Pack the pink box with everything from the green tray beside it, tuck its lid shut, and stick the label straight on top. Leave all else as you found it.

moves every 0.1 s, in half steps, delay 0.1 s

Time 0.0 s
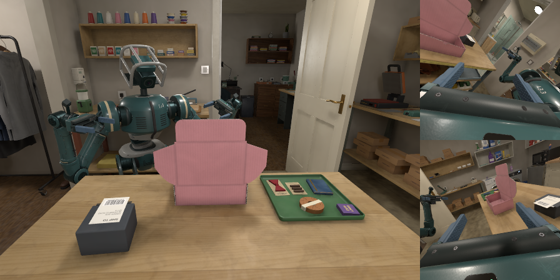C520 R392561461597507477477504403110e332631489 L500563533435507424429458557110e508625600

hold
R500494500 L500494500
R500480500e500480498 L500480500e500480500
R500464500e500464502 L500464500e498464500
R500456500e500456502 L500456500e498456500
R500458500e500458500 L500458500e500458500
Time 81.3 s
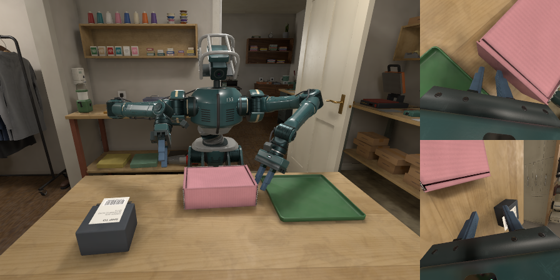C520 R454585421508569428507428431054e389552501 L540609423456585471445500583026e611542494

R403488463484500498500 L470498501
R405492463484500498500e470510552 L492490503
R409498460482500498500e477504545 L515476506
R433526455477500497500e485514528 L519458512498496500500
R459554454475502497500e495528507 L510440519500494500500
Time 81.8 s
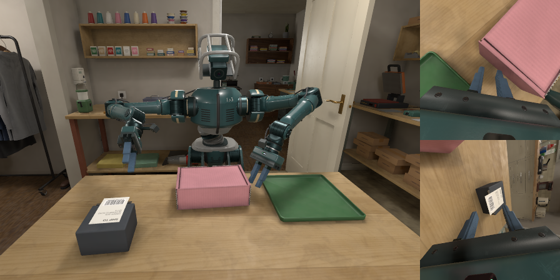C520 R428583410509556418506417444054e380555516 L537605424456585470444500583026e609539494

R482564464480502498500 L505428524500492500500
R499554476486500498500 L503426526500492500500e511456529
R505530487492498499500 L502438522500494500500
L500456516502496500500
L499478508
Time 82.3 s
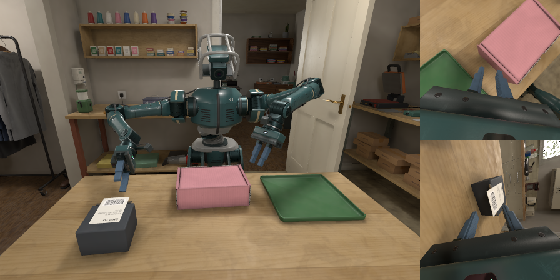C520 R425596403510544411505410456054e380561515 L538588430458585467439501579026e613530501

hold
L500500500500500500500
hold
R500500498500500500476
R502502486
R503504472
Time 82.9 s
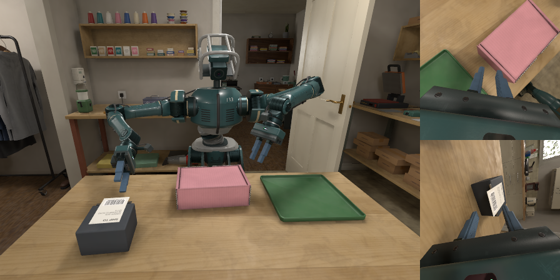C520 R425596402510544411505410456048e380561515 L538586430458585467438500579026e613528502

R504506463
R504506463
R502504466
R503504470
R502502482
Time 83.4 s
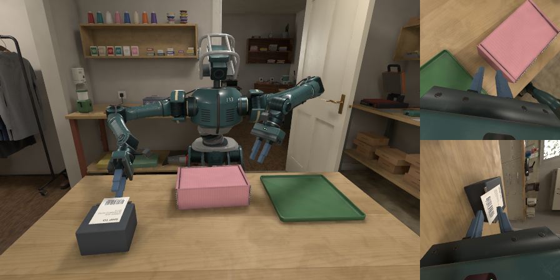C520 R426597393510544411505410456030e385562508 L538586430458585467438500579026e613528502

hold
hold
R500500500500500500470
R500500500
hold
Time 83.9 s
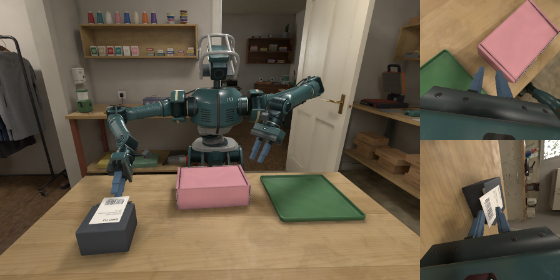C520 R426597391510545411505410456021e386562506 L538586430458585467438500579026e613528502

hold
hold
hold
hold
hold
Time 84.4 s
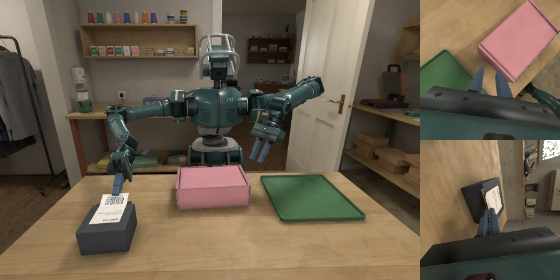C520 R426597391510544411506410457000e386562506 L538586430458585467438500579026e613528502

R500484500
R500460500
R500442502
R501436508
R512428521
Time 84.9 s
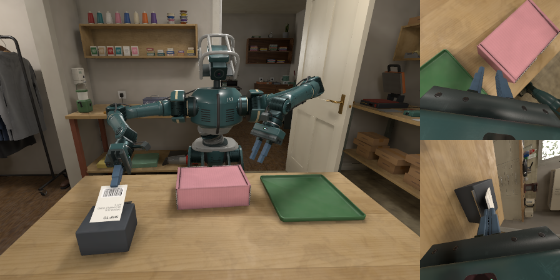C520 R426588391510544411505410456000e385559506 L538586430458585467438500579026e613528502

R528428535
R556454546
R580486551502502500500e507488491
R594504552
R596506551
